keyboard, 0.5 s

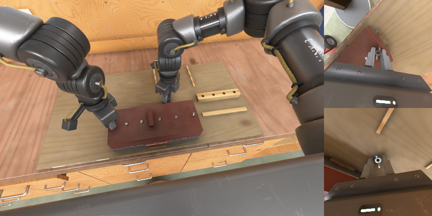R 24 528 403, 0 100 0, 58 0 82, 27. L -175 442 228, 0 100 0, -72 0 70, 17. Base. Head -9 57. Camera 564, 0 84 55, 100 0 0

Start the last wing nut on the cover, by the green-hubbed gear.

R> r15 s1 q1 x27 L> x17
